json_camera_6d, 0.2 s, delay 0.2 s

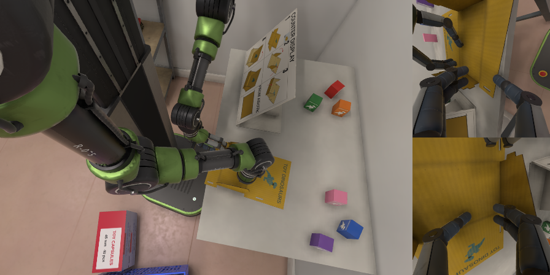R 155 105 845, 14 -5 99, 31 -95 -9, 38, tips 0 -26 145, 12 29 147, -12 29 147. L 45 46 861, 69 48 54, -65 10 75, 43, tips 0 30 145, 12 -30 147, -12 -30 147. Base. Camera 844, 2 -39 -92
{"right": {"position": [0.155, 0.105, 0.845], "rotation": [-0.942, -0.315, 0.118, 0.306, -0.948, -0.091], "gripper": 0.038, "thumb": [0.000, -0.026, 0.145], "index": [0.012, 0.029, 0.147], "middle": [-0.012, 0.029, 0.147]}, "left": {"position": [0.045, 0.046, 0.861], "rotation": [-0.309, 0.873, -0.378, -0.652, 0.095, 0.752], "gripper": 0.043, "thumb": [0.000, 0.030, 0.145], "index": [0.012, -0.030, 0.147], "middle": [-0.012, -0.030, 0.147]}, "base": [0.000, 0.000, 0.000]}

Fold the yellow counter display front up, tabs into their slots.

{"right": {"position": [0.153, 0.107, 0.850], "rotation": [-0.941, -0.318, 0.116, 0.308, -0.947, -0.097], "gripper": 0.057, "thumb": [0.000, -0.046, 0.147], "index": [0.012, 0.029, 0.148], "middle": [-0.012, 0.029, 0.148]}, "left": {"position": [0.052, 0.045, 0.855], "rotation": [-0.309, 0.873, -0.376, -0.650, 0.095, 0.754], "gripper": 0.046, "thumb": [0.000, 0.032, 0.146], "index": [0.012, -0.031, 0.147], "middle": [-0.012, -0.031, 0.147]}, "base": [0.000, 0.000, 0.000]}
